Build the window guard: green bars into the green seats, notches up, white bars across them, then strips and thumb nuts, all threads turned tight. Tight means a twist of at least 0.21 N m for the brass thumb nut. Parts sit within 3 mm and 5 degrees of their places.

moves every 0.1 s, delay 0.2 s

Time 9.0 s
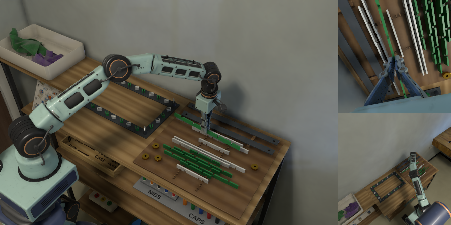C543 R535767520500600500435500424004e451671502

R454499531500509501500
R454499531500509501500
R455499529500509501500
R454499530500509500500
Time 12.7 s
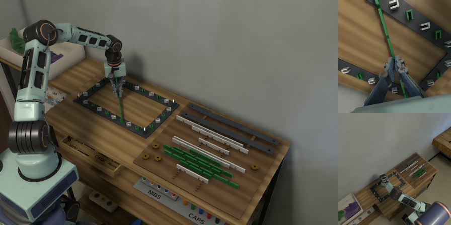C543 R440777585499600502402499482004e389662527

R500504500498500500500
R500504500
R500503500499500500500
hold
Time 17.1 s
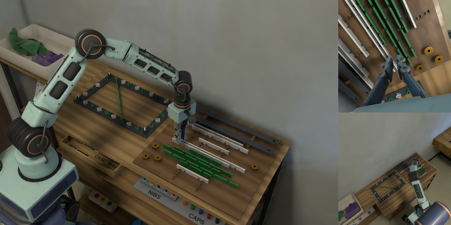C543 R517768499498600500426499432012e442654496

R536500461500492499500
R537500460500492500500e528519479
R536500460500493500500
R537500461500493499500
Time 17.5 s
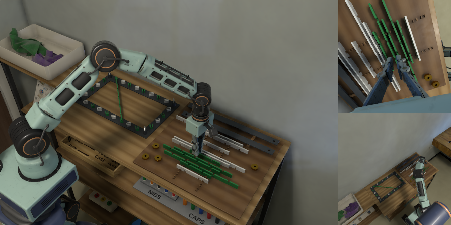C543 R533768481498600500435499424012e454661486

R534500462500493499500
R532500464500493499500
R523504476500495499500
R513508487
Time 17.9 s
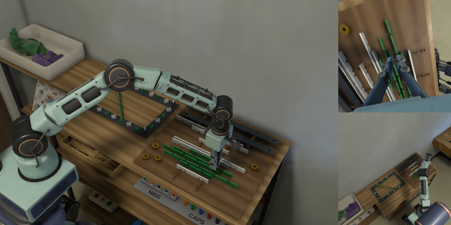C543 R548768464498600500443499418012e465671474

R505510495
R502510498
R500507500500500500500
hold
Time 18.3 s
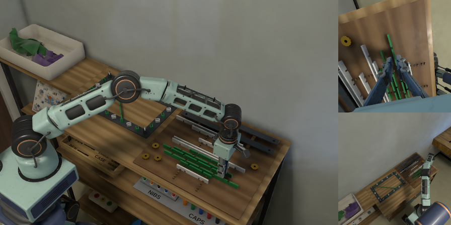C543 R551772461499600500445499417012e469676471

hold
R500502501
R499506501
R499510501
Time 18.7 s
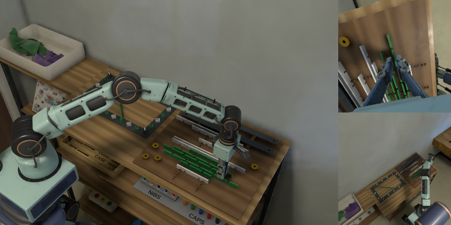C543 R551773461499600500445499417012e469676471

R499511500500499500500
R499510500e502506504
R500508500500500500488
R500505500
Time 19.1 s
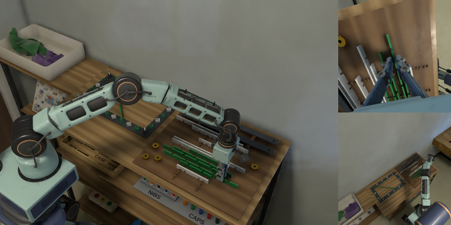C543 R551777461499600500446499416012e469678472

R500503499
hold
hold
hold
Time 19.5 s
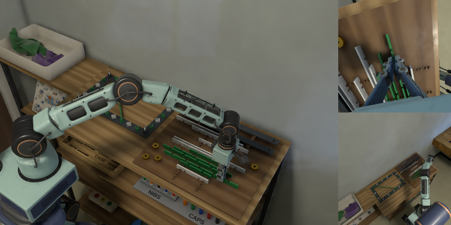C543 R551778461499600500445499416004e469679472

R500501500
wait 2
R500496500
R500490500
R499477501
R497469502
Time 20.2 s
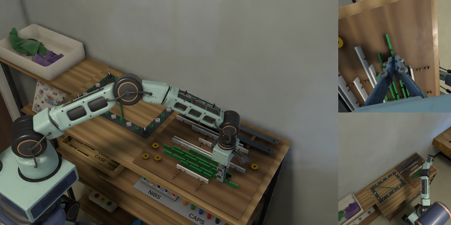C543 R551778461499600499445499416004e469678472

R491471509501503501500
R482481518500505501500
R471491529500507501500
R464496535500509501500e474475528
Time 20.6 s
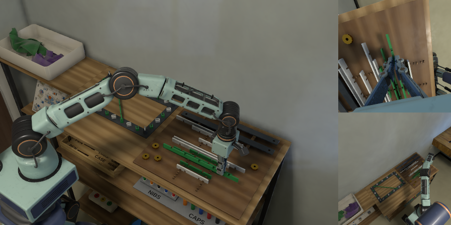C543 R548767463499600500443500418004e464669475

R460499538500511501500
R461499538500510501500
R461499538500510502500
R460499539501510502500
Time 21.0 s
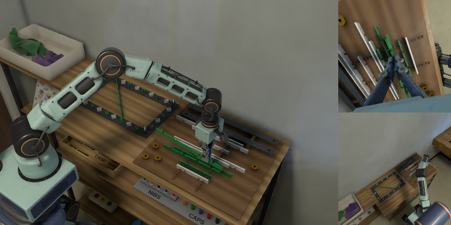C543 R533766479500600499432499427004e451658487

R461499539501510501500e471486521
R460499538501510501500
R460499539500510501500
R462499538500510501500
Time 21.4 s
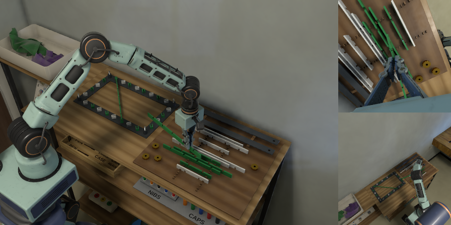C543 R516766496500600499421500438004e437650496

R460499539501510502500
R460500539501510502500e471495515
R461499537501510501500
R461499538500510501500
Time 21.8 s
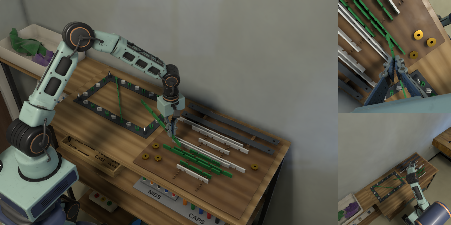C543 R499765513500600498412499452004e424647503

R461499538500510501500
R461500538501509501500e472499511
R460499539502510501500
R461499538501510500500
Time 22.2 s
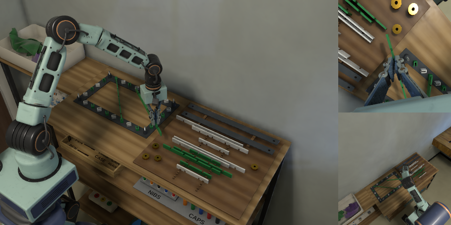C543 R482766530500600497406499466004e411646509

R467500533501508500500
R472503527501506501500
R484510515501504501500
R495518506e500509510
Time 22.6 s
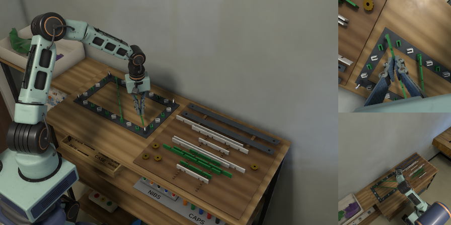C543 R466766545500600498402500479004e401647513

R499517501
R500511500
R500504499
R501501500
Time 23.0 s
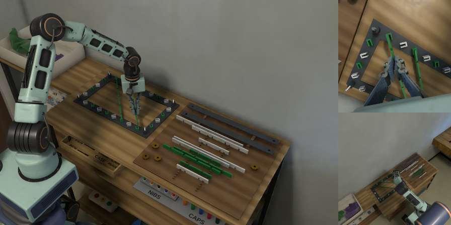C543 R463773548499600497402499482004e401650517

hold
hold
hold
R499501500502500500500
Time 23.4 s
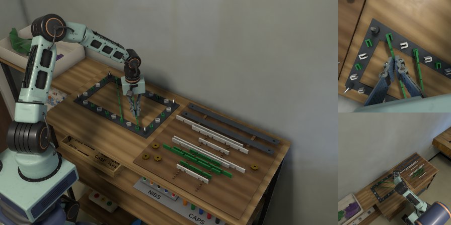C543 R464773548500600498402499482004e401650517

R498503501
R498504501
R499503500
R499502501500500500500
R499502502
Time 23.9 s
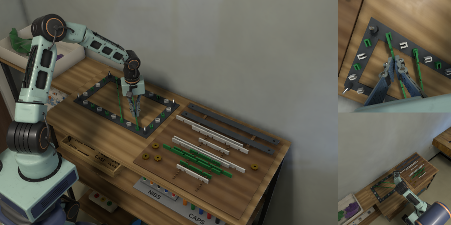C543 R463775548500600499402499482004e402651517

R499503502
R500504501
R500504501502500500500
R500505500503500500500
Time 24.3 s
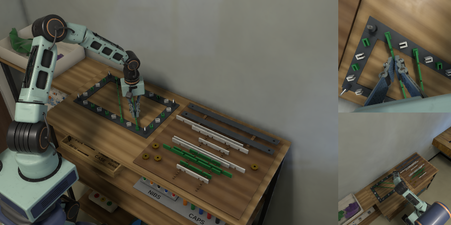C543 R463777549500600498402499482004e402652518

R500504500
R500504500502500501500
R500503500
hold
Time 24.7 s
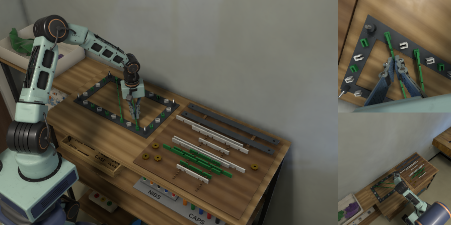C543 R463779549500600501402500482004e403652518

R500502500501500500500
hold
R500500500
hold
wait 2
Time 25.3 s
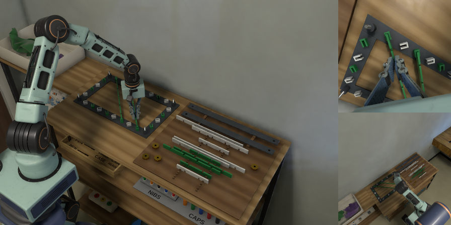C543 R463779549499600501402500482004e404652517

hold
R500499500
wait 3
R500500500500500500510
R500500500500500500506
hold
hold
R500499500
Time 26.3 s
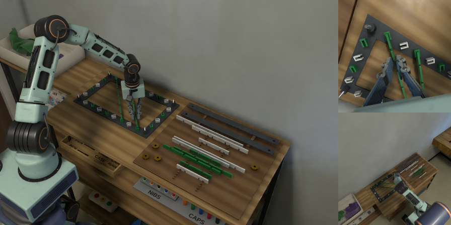C543 R463779549499600501402500482012e404652518

R500497500
R500491500
R501479499
R505472495500498500500
R513475485500495500500
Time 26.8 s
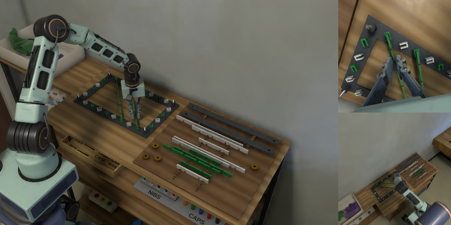C543 R463776548499600501402499482012e403649516

R522484474500493500500
R529492465500490500500e518493487
R533498462500489500500
R535501461499488500500
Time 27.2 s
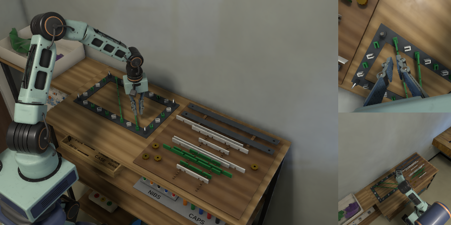C543 R470766540500600501404500473012e407644509

R535500459499488500500
R535500459500488500500
R534500460500488499500e525502488
R534500461499488499500e524504489
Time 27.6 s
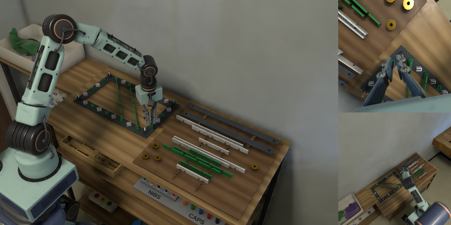C543 R485766523499600501410499456012e419644502

R535500460499488500500e526505487
R535500459500488500500e527506485
R534500460500488499500
R534500460499488499500
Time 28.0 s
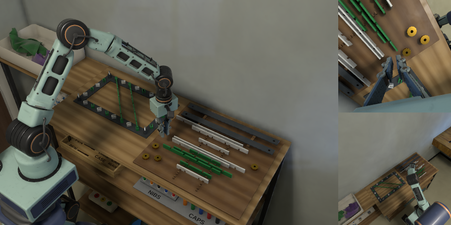C543 R500766505498600501420499441012e431646497

R535500460499488500500
R535500460500488500500
R534500460500488499500e525512482
R529501466500490499500
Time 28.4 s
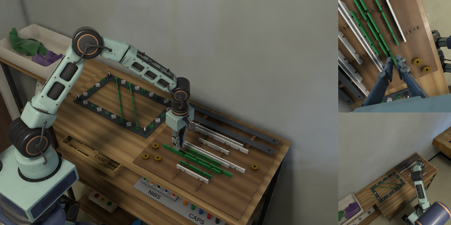C543 R515766487498600500432499427012e443650488

R524503472499491499500
R514510484
R506515494500498500500
R502514499
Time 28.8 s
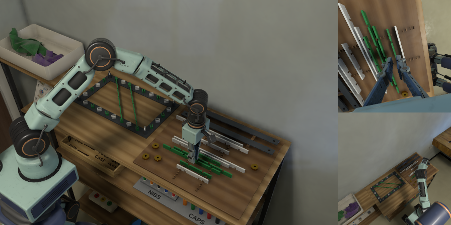C543 R526768473498600500443499418012e451655482

R500510499
hold
hold
hold
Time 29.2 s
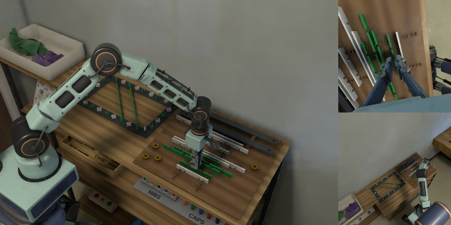C543 R527773472498600500444499417012e453657482

hold
R500503501
R500506501
R500509501
R500510501
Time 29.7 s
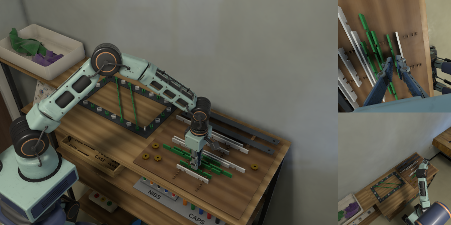C543 R527774473498600500444499417012e454658482

R499510500
R500507499500500499488
R500504499
R500502500500500500500
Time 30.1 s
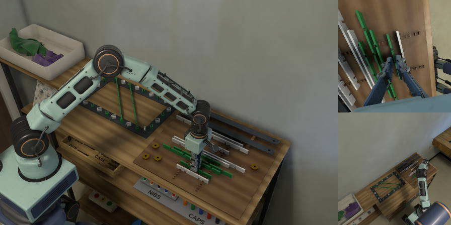C543 R527778473498600500444499417012e455659482

hold
hold
hold
hold
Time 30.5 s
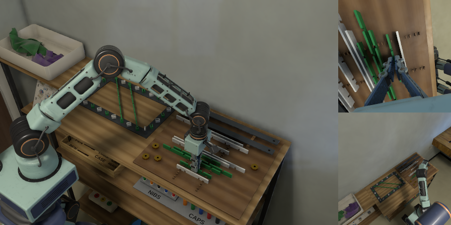C543 R527778473499600500444499417004e455659482

R500496500
R500489501
R500479501e492491502
R499473504500501500500
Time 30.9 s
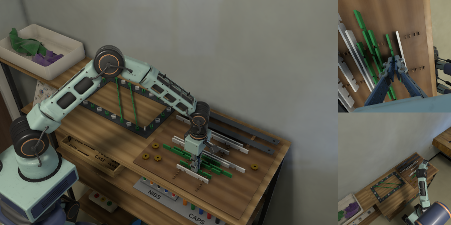C543 R527777473499600500444499417004e454658482

R494479515500503500500
R490489528500506500500
R485497541500509500500
R481499549501512501500
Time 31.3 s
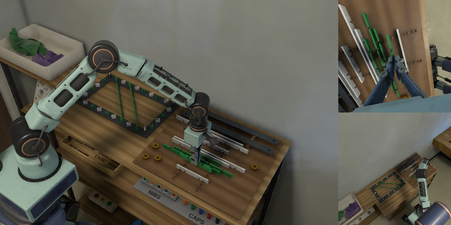C543 R525768477499600500441499419004e449654485

R480500551501512501500e482500526
R481500552501512500500
R480500554500512500500
R480500553501512501500
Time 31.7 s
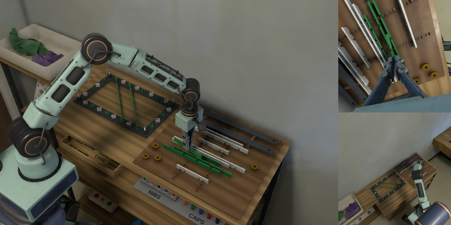C543 R518768498499600501428500430004e441654496

R481500551501512501500
R480500552501513500500e482507523
R480499552501512500500e481509524
R480499553501512500500e483510522
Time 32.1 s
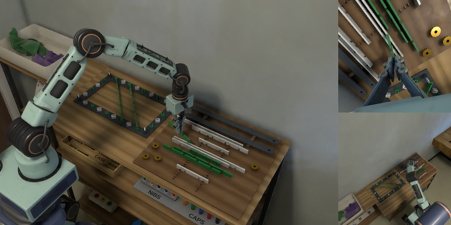C543 R509768521498600501417499445004e434656506

R481500551501512501500
R480500552501512501500
R480500553501512501500
R480500551501512500500
